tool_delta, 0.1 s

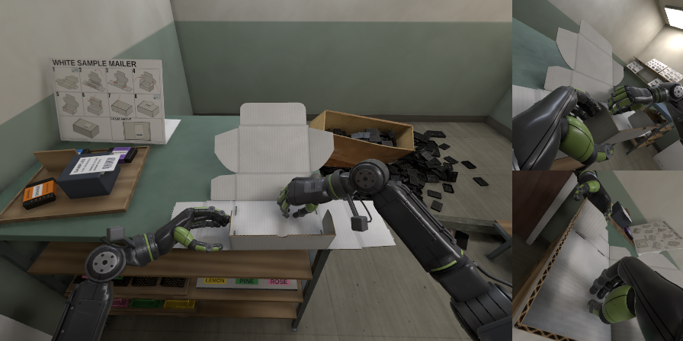R 95 489 373, -17 97 18, -97 -19 13, 8, tips 15 35 124, 21 58 126, 4 58 125, -13 59 122, -28 60 109. L -81 445 288, 97 23 -10, -12 8 -99, 55, tips 15 -12 125, 20 -82 126, 4 -82 126, -12 -82 122, -28 -84 109. Base. Head 1 42. Camera 1359, 0 67 74, 100 0 0

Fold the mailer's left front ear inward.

R505498517500502500509t506491503i500501499m500500500l500500500 L503498518505500500485t501486499i500508499m500505499r500505500l500505500 B500500500
